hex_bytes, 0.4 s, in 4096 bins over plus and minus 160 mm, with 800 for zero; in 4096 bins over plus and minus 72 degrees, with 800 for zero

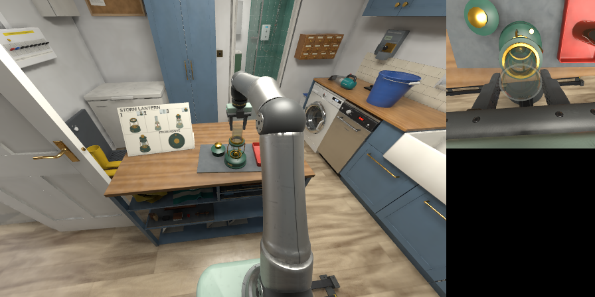R 73 423 636, 1 100 0, 99 -1 11, 55. Camera 676, 0 66 75, 100 0 0

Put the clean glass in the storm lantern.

7FF7FCA26800800800978
